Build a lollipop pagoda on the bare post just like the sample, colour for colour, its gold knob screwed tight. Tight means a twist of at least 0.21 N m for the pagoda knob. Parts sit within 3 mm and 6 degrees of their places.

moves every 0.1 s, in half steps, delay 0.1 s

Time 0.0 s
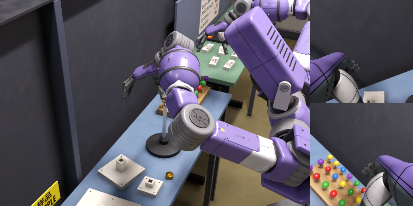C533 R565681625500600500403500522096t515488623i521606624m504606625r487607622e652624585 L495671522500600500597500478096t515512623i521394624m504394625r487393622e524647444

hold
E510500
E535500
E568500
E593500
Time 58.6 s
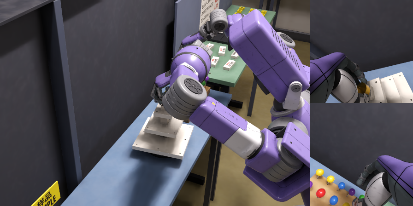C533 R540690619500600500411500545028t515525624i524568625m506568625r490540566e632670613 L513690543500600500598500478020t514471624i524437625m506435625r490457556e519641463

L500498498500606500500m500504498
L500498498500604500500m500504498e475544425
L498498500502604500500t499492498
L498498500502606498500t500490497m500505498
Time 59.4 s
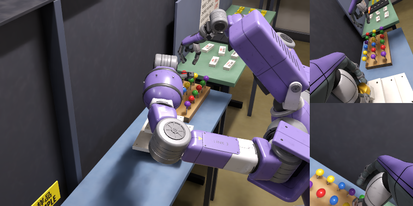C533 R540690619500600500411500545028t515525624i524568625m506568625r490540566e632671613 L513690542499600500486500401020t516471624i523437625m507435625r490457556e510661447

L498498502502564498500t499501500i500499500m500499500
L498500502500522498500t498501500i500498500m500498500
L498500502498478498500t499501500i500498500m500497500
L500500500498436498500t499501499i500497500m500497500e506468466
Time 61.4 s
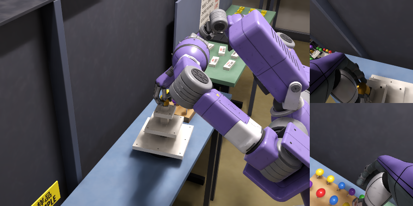C533 R540690619500600500411500545028t515525624i524568625m506568625r490540566e632671613 L513690543500600500589500545019t516470623i523436625m506435624r490459564e526639479

L500500500500590500500r500500497
L500498498502602500500t502471489i498515495m500515494r500500497
L500498498502604500500t501472489
L500500500500604500500t500475491i499513496m500513495r500500497
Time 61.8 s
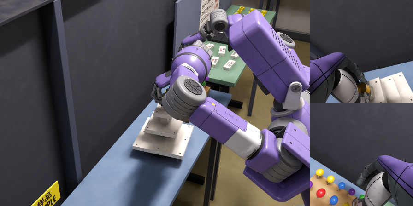C533 R540690619500600500411500545028t515525624i524568625m506568625r490540566e632671613 L513690542500600500598500478017t517469623i523437625m506436624r490459561e519642463

L500500500500604500500t499479493i499510497m500510496e469540416
L498500500500606498500t499482494i499508498m500508497r500499497
L498500500502606498500t499485495i499506498m500507497
L498500500502604500500t499488497i499505499m500506498r500499498e482552454
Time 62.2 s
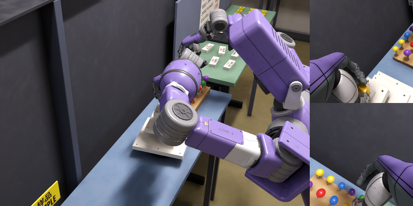C533 R540690619500600500411500545028t515525624i524568625m506568625r490540566e632670613 L513690542500600499556499417018t516470624i523438625m506436625r490459558e513651448

L498500500502604500500t499489497i500504499r500499498
L498500500502604500500t498490497m500505498
L496500501502604498500t499492498i500503499m500504498
L498500502502586498500t500497500i499501500m500501500r500500501
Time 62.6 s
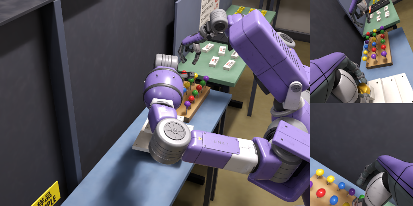C533 R540690619500600500411500545028t515525624i524568625m506568625r490540566e632670613 L513690542500600500486499401019t516471624i524437625m506436625r490458556e510662448

L498500502502566498500t500501500i499499500m500499500
L498500502502538500500i500498500
L498500502500516500500t499501500i500498500m500498500
Lt499501500i500497500m500497500
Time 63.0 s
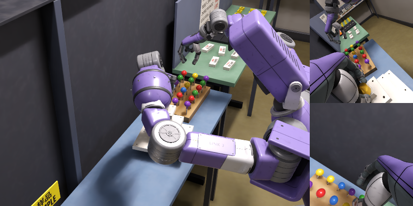C533 R540690619500600500411500545028t515525624i524568625m506568625r490540566e632670613 L513690542500600501456500410024t517474624i524435625m506435625r490458557e510666453

Lt499502499
L500500500500496500500i500498500
L500500500500482500500t499501499e502488486
L500502500500464500500t499500500
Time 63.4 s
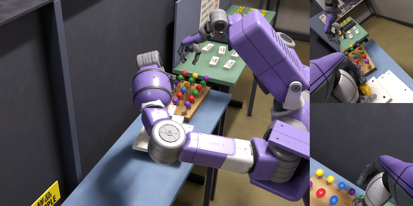C533 R540690619500600500411500545028t515525624i524568625m506568625r490540566e632670613 L513690542500600500461500408028t516476623i523433625m506432625r490458557e510665452

L500500500500436500500i500499500m500499500r500501503
L500500500500412500500r500501505
L502500500500400500500i500499500r500501505e514448473
L502500500500396498500i500499500r500501505
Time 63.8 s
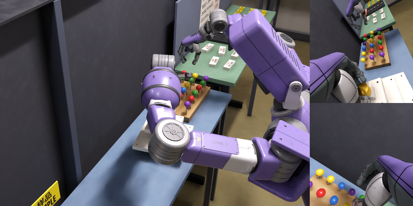C533 R540690619500600500411500545028t515525624i524568625m506568625r490540566e632670613 L513690542500600499516499401029t515476624i523432625m506431625r490459561e511657446

L502498500502396500500r500501504
L500500502502394500500e523438541
L500500502500394500500r500500502
L500498500498396500500e521464578
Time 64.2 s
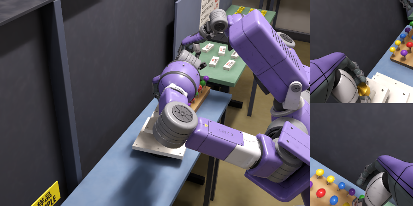C533 R540690619500600500411500545028t515525624i524568625m506568625r490540566e632670613 L513690542501600500579500439029t515476624i523431625m506431625r490460565e516645453

L500500500498394500500
L500500502500394500500t500499500i500502500m500502500
L502500502498396500500t500497500i500504500m500504500
L502500500498398500500i500504500
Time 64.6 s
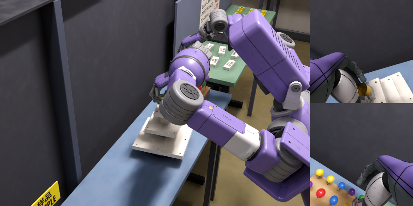C533 R540690619500600500411500545028t515525624i524568625m506568625r490540566e632670613 L512690542500600501600500509027t515475624i523433625m506433625r490460566e521642470

L502502500498414498500t500497500i500504500m500503500e531496572
L502502500498436498500t500497500i500502500e531486550
L502500500498478500500t501484496i499507498m499507497r500500498
L502500500500522500500t503472490i498513495m499513494r500500497
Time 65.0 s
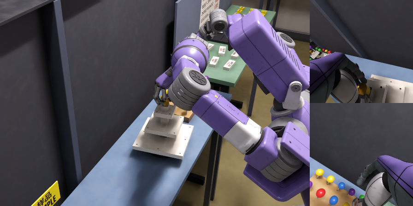C533 R540690619500600500411500545028t515525624i524568625m506568625r490540566e632670613 L513690542500600500586500551021t515471624i523436625m506435625r490460566e526640481

L500500500500564500500t503471488i498514494m499515493e481494448
L500500500500590500500t502473490i498515495m500515494r500500497
L500498500500602500500t501475491i498514496m500514495r500500497
L500498500500604500500t501476491i498513496m500513495
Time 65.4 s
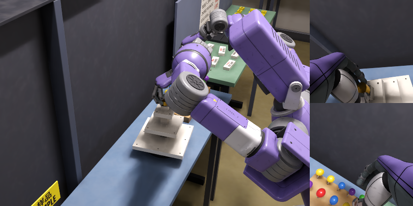C533 R540690619500600500411500545028t515525624i524568625m506568625r490540566e632670613 L513690542500600500600500498018t516470624i523438625m506436625r490460562e521640468

L500500500502606500500t500480493i499510497m500511496r500500497
L500500500502606498500t500484495i499507498m500508497
L500500500500604498500t499488496i500505498m500506497r500499497e475546425
L500500500500606500500t499491497i499504498m500505498
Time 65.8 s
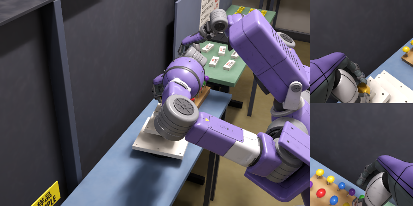C533 R540690619500600500411500545028t515525624i524568625m506568625r490540566e632670613 L513690542500600499571499430019t516471624i523438625m506436625r490459559e514649451

L500500500502606500500t498492498i500503499m500504499r500499498
L498500500502606498500t499491498i499504499m500505498r500499498
L498500500502604500500t500486496i499506498m500508497
L498500500502600500500t500488497i499505499m500506498e490542522
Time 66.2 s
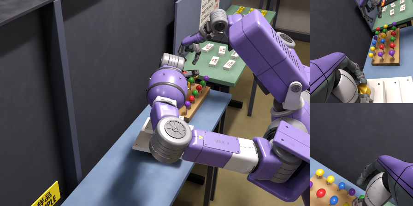C533 R540690619500600500411500545028t515525624i524568625m506568625r490540566e632670613 L513690542500600500505500400019t516471624i524438625m506436625r490458556e511660446

L498500500502588500500t500496499i500502500m500502500r500500501
L498500502500564500500t499501500i500499500m500499500
L500500502500522500500t499502500i500498500m500498500
L500500502498478500500t498502500i500498500m500497500
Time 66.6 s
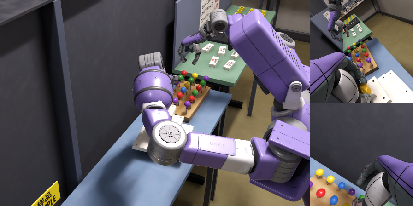C533 R540690619500600500411500545028t515525624i524568625m506568625r490540566e632670613 L513690542500600501461501408023t517474624i524436625m506436625r490458557e510665452

L500500500498436498500t498501500i500497500m500496500
L500502500498412498500t499501500e510456464
L502500500500398500500
L502500500500396500500i500498500m500499500r500501502
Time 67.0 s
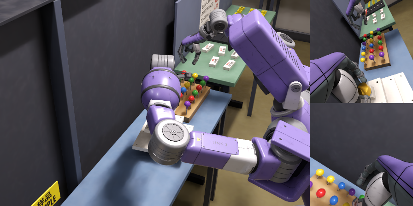C533 R540690619500600500411500545028t515525624i524568625m506568625r490540566e632671613 L513690542500600499516499401027t516475624i524434625m506432625r490458557e511657446

L502498500500394500500i500498500r500501505
L500500500500394500500m500499500r500501505
L500500502500394500500i500499500r500501505e525442561
L500500502500394500500i500499500r500501504
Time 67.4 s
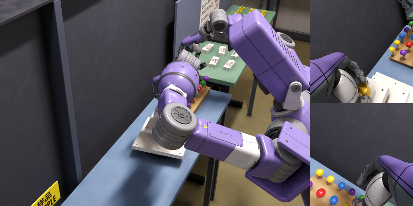C533 R540690619500600500411500545028t515525624i524568625m506568625r490540566e632670613 L513690542501600500579499439029t516475624i524432625m506431625r490459562e515647453

L500500500498394502500
L500502500498394500500t499498500i500502500m500502500r500500502e534470592
L500500500498394500500t499496500i500504500m500505500
L502500500498398500500t500496500r500500501
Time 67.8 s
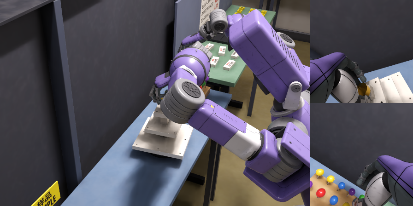C533 R540690619500600500411500545028t515525624i524568625m506568625r490540566e632671613 L512690542500600501600500508026t515474624i524433625m506433625r490460565e522640470

L502500500498412500500t501500500i500499500m500499500e531498576
L502500502498434498500t501492498i499502499m500502499r500500499
L502500500498462498500t502480494i499508498m499508497r500500497
Lt503469488i498515496m499515494
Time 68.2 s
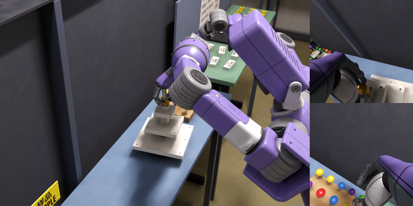C533 R540690619500600500411500545028t515525624i524568625m506568625r490540566e632671613 L513690543500600500584500554020t515470624i523435624m506434625r490460565e526640482

Lt504469487i498515495m499516493r500500497
Lm499516493r500500497
L500500498500502500500t502473489i498512496m499515494
L500500498500516500500t502475491i499511497m500513495r500500497
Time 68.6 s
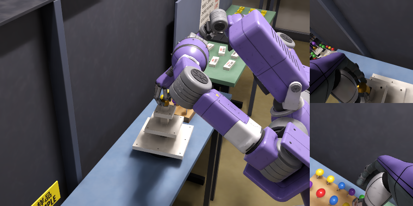C533 R540690619500600500411500545028t515525624i524568625m506568625r490540566e632671613 L513690543500600500584500555018t516469623i523437624m505435624r490460561e526640482

L500500498500536500500t501478492i499510497m500511496
L500500498500566500500t500480493i499508497m500510496r500499497
L500502500500590498500t499483495i499507498m500508497e471498428
L500502500500602500500t498486496i499505499m501507498r500499498
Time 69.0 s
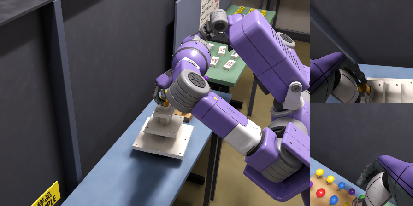C533 R540690619500600500411500545028t515525624i524568625m506568625r490540566e632670613 L513690543500600500599500516018t517469624i523437624m505436625r490459558e522640472

L500500498500606500500t498487496r500499499
L500502498500608500500m500506498e466532408
L498502500500606500500t499488497i499504499r499499499
L498500500502606500500t498489497r499499499
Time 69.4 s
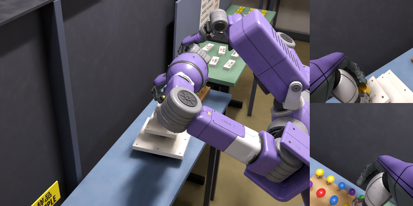C533 R540690619500600500411500545028t515525624i524568625m506568625r490540566e632670613 L513690542500600499583500444019t516470624i523437625m506435625r490458557e516645455

L498502500502606498500m500505498e477554437
L498502500502606500500t498489497i500503499
L498500500502606500500
L496500501502604500500
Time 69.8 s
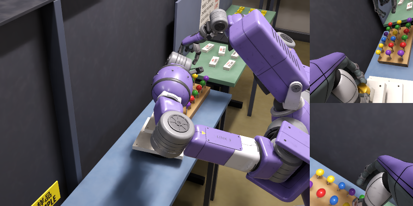C533 R540690619500600500411500545028t515525624i524568625m506568625r490540566e632670613 L513690542500600499523499403019t515470624i523437625m506435625r489457556e512656445

L496502503502602500500t499492498m500504499
L498500502502588500500t500497500i500501500m500501500e492534538
L498500502502564500500t499500500i500499500m500499500
L498502502500522500500t499501500i500498500m500498500
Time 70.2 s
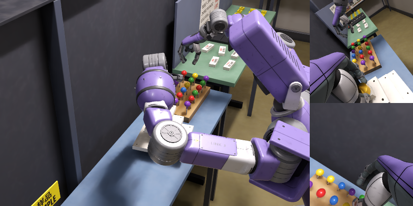C533 R540690619500600500411500545028t515525624i524568625m506568625r490540566e632671613 L513690542500600500463500407021t517472625i524436625m506435625r489457556e510664451

L498502502500478498500t499501500i500498500m500497500
L500500502500438500500t499501499i500497500m500497500
L500500500500412500500t499502499e510458462
L502500500500400500500
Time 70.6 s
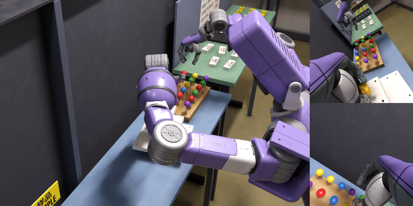C533 R540690619500600500411500545028t515525624i524568625m506568625r490540566e632671613 L513691542500600499499499400026t516474624i524433625m506432625r489457556e511660446

L502500500500398500500r500500501
L502500502500394500500i500499500m500499500r500502505e519440519
L500498502502396500500i500498500r500501505
L500498502502394500500r501501505
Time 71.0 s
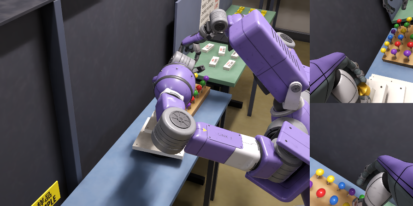C533 R540690619500600500411500545028t515525624i524568625m506568625r490540566e632671613 L513691542500600500566500425029t515475624i524432625m506431625r489459560e514648449

L500500500500394500500r501501505e519468578
L500500500498394500500r500501505
L500502502498394500500t500499500i500501500m500503500r500501504
L502500502498394500500t500497500i500504500m500505500
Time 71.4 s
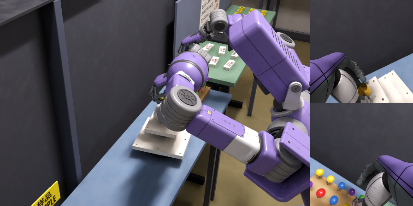C533 R540690619500600500411500545028t515525624i524568625m506568625r490540566e632671613 L512690542500600501600500490029t515475624i524431625m506431625r490460565e519643466

L502500500498398500500
L502500500498414498500i500504500m500503500e532492572
L502502500498438498500t500497500i500501500m500502499e533482551
L502500500498480500500t501484496i499506498m500508497r500499498
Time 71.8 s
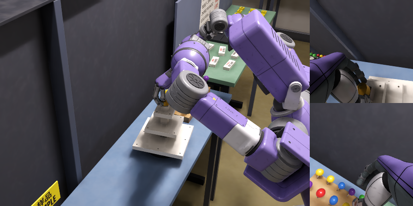C533 R540690619500600500411500545028t515525624i524568625m506568625r490540566e632670613 L512690542500600500587500549023t515473624i524436625m506435625r490460566e525640480

L502500500500522500500t503472490i498512496m499514494r500500497
L500500500500562498500t503470488i498514495m499517493
L500500500500590500500t502474490i498513496r500500497
L500500500500604500500t500481493i499509497m500512495r500500497
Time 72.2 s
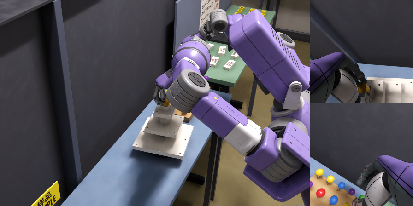C533 R540690619500600500411500545028t515525624i524568625m506568625r490540566e632670613 L513691542500600500599500515017t517470623i523438624m505437625r490460563e522640472

L500500500502602500500t499480493
L500500500502604500500t499481494i499508498m500511496r500500497e468528410
L500500500500604500500t498483494i499507498m500510496
L500500500500606500500t498485496i499506499m501509497r500499497
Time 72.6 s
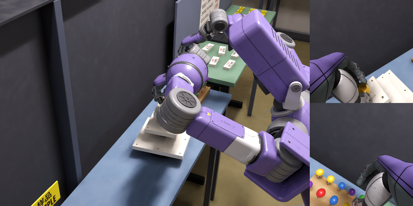C533 R540690619500600500411500545028t515525624i524568625m506568625r490540566e632670613 L513691542500600500583500444018t517470624i523437625m505436625r490460559e516646455

L498500500500606498500t498487496i499505499m501508497
L498500500502604498500t498489497i499504499m501507497r500499498e482552456
L498500500502602498500t498490497i500503499m500506498r500499498
L498500500502604498500t498491498i500502499
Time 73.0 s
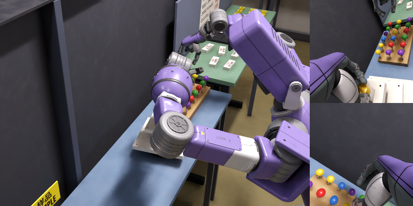C533 R540690619500600500411500545028t515525624i524568625m506568625r490540566e632670613 L513690542500600499523500403019t516471624i523437625m507436625r490458557e512657446

L498500500502602498500t498494498i500501499m500504498
L498500502502586498500t499498499i499501500m500502499r500500501
L498500502500564498500t500501500i499500500m500499500
L500500502500538500500i500499500
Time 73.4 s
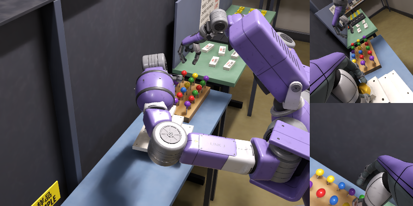C533 R540690619500600500411500545028t515525624i524568625m506568625r490540566e632670613 L513690542500600500462500407021t517473624i523437625m507436625r490458557e510665452

L500500502t499501500i500498500m500498500
Lt499501500i500497500m500497500
Lt499502500i500497500m500496500
L500500500500496498500
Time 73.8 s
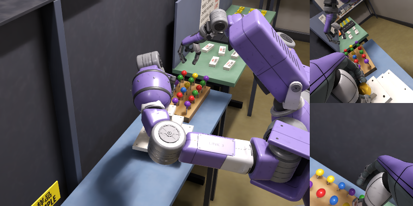C533 R540690619500600500411500545028t515525624i524568625m506568625r490540566e632670613 L513690542500600501456500410027t517475624i523434625m507433625r490458557e510666453

L500500500500484498500e504488485
L500502500500464500500
L500500500498434500500m500499500r500501502
L502500500498410500500t499500500i500499500r500501505
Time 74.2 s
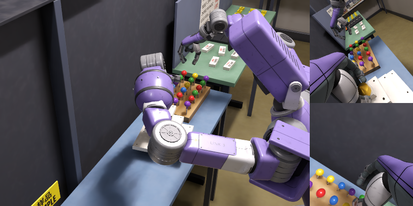C533 R540690619500600500411500545028t515525624i524568625m506568625r490540566e632670613 L513691542500600500481500402029t516476624i523433625m507431625r490458557e510663449

L502500500500398500500r500501506
L502500500502396500500i500499501r500501506e517442493
L500498500502398500500i500499501
L500498500500394500500
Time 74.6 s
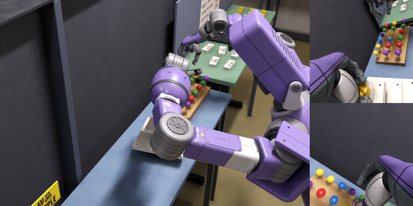C533 R540690619500600500411500545028t515525624i524568625m506568625r490540566e632671613 L513691542500600500551500414030t515476624i524431626m507430625r490460565e513652447

L500500502500394500500r500500501
L500500502500394500500r500500501e527450577
L500500502500396500500
L500500500498394500500t500498500i500504500m500503500e536464591
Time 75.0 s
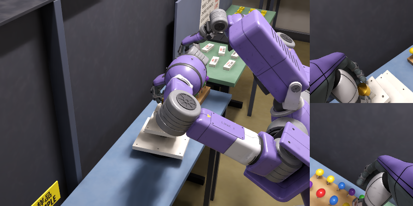C533 R540690619500600500411500545028t515525624i524568625m506568625r490540566e632670613 L513690542500600501596500471030t515476624i524431626m507430625r490460566e518642461

L502502500498394500500t500495500i500506500m500505500
L502500500498398500500m500505500
L502500500498414498500t499500500i500502500m500501500
L502500500498436498500t501493498i500504498m500503498r500500499e524502555
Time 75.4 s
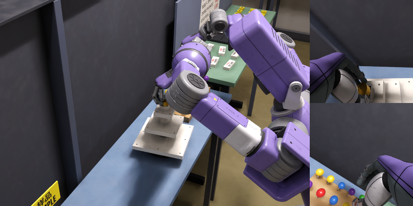C533 R540690619500600500411500545028t515525624i524568625m506568625r490540566e632670613 L513690542500600501592500540023t515473624i524436626m507435626r490460566e524640478

L502502500498478498500t501485496i499508497m499507497r500500497
L502500500500522500500t502480493i499510496m499509496
L500500500500562500500t502479493i498511497m499511496r500500497
L500500500500590500500t501479493r500500497e472500430
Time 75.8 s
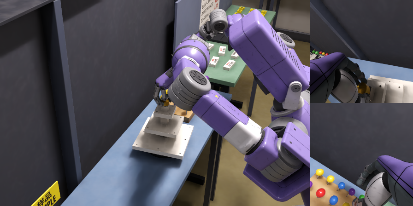C533 R540690619500600500411500545028t515525624i524568625m506568625r490540566e632670613 L513691543500600500595500532018t516470623i524438625m506436625r490460563e524640476

L500500500500602500500t501479493i498512497m500511496
L500500500500604500500t501480493i498511496m500510496r500500497e466518408
L500500498500604500500t500483495i499509497m500508497r500499497
L500500498500606498500t500485496i499507498m500506498
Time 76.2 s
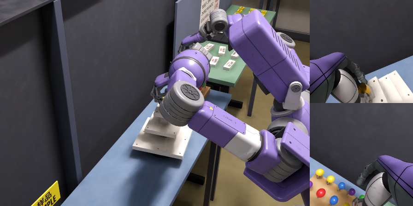C533 R540690619500600500411500545028t515525624i524568625m506568625r490540566e632670613 L513691542500600500592500461018t516471624i524438625m506436625r490460559e517643459

L500500500502606498500t499488496i499506498m500505498r500499498e473550423
L500500500502606498500t499490497i499505498m500504498r500499498
L500500500502606500500t499492498i499504499m500503499
L498500500502606500500m500504499r500499499e483554474
